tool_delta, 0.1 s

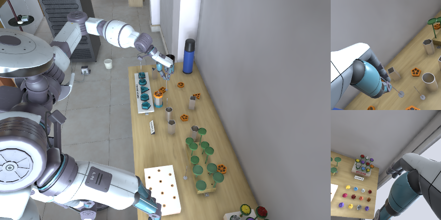R -94 485 177, 0 100 0, 99 0 -12, 119, tips 21 -14 152, 30 130 154, 6 130 155. L 14 834 1077, 12 99 -2, -97 12 20, 0, tips 21 -46 153, 25 -65 155, 9 -55 84. Base. Camera 1931, 0 72 69, 100 0 0

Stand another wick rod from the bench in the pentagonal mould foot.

R500500499500500500500t500500500 L516551491499500500500t501496498i501505498m500500500 B500500500
